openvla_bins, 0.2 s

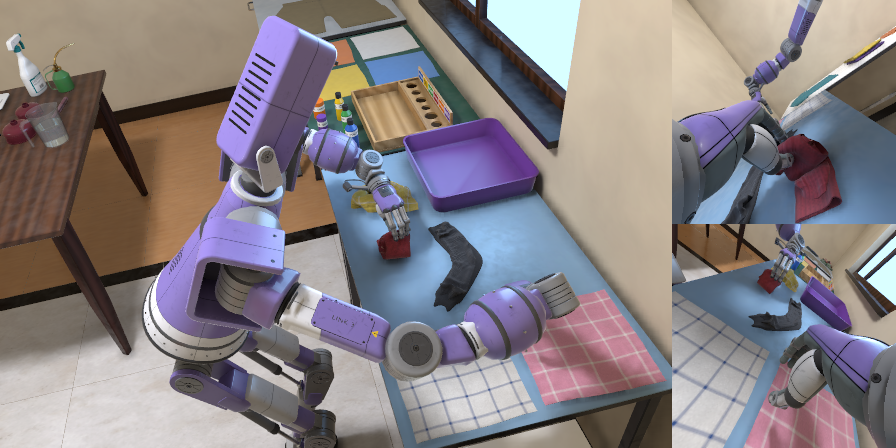R 389 213 1234, 13 74 66, -20 -63 75, 48, tips 15 15 124, 21 78 126, 4 79 125, -12 79 122. L 163 30 1536, 32 94 16, -20 -10 98, 9, tips 15 -36 123, 21 -60 125, 4 -60 125, -13 -56 122. Base. Camera 1876, -13 -74 -66

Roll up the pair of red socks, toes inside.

128 128 128 128 128 128 128 128 128 128 128 128 128 128 128 128 128 128 128 127 130 136 121 127 124 0 128 128 128 128 128 128 128 128 128 128 128 128 128 128 128
